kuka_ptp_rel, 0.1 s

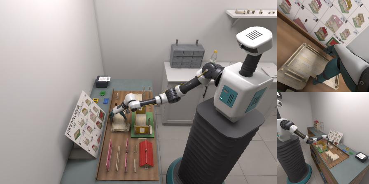R joints 24 28 62 14 -53 20, 533 -518 57, 0 0 -100, 88 -48 0, 96, tips 15 -12 123, 21 105 124, 4 106 126, -13 107 122, -28 104 102. Torso joints 457. Base. Camera 867 393 1119, -38 -67 -63, -87 49 0

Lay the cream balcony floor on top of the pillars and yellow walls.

PTP_REL {A1 0.23, A2 -0.25, A3 -0.99, A4 -0.14, A5 0.76, A6 -0.21}
